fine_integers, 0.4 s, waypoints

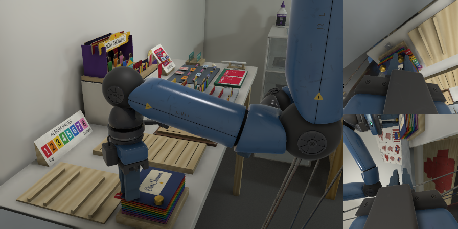R 202 71 110, -3 98 -18, 10 -17 -98, 13. L 348 310 78, 0 0 -100, 88 -48 0, 17. Base. Camera -43 731 509, 51 -75 -42, -82 -57 0
20203,7066,10956,-17446,-1061,-459,1301,34848,31018,7794,27017,15945,-35,1738,0,0,0

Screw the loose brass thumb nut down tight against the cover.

20218,7064,10944,-17446,-1060,-458,1301,34861,31019,7780,31252,2838,-62,936,5,2,1
